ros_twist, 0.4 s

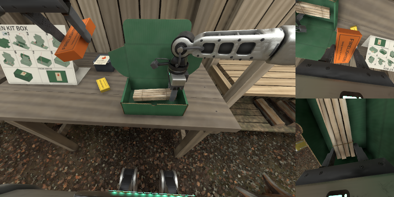R 441 -90 886, -1 0 -100, 100 2 -1, 56. L 385 200 1132, 53 0 -85, 0 100 0, 59. Base. Head 3 48. Camera 119 3 1210, 66 3 -75, 4 -100 0

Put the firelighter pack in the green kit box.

right_twist: {linear: {x: 0.000, y: 0.001, z: -0.098}, angular: {x: -0.01, y: 0.00, z: 0.00}}
right_gripper: {position: 0.046}
left_twist: {linear: {x: 0.000, y: 0.000, z: 0.000}, angular: {x: 0.00, y: 0.00, z: 0.00}}
left_gripper: {position: 0.054}
cmd_vel: {linear: {x: 0.000, y: 0.000}, angular: {z: 0.000}}
head: {pan: 0.00, tilt: 0.00}
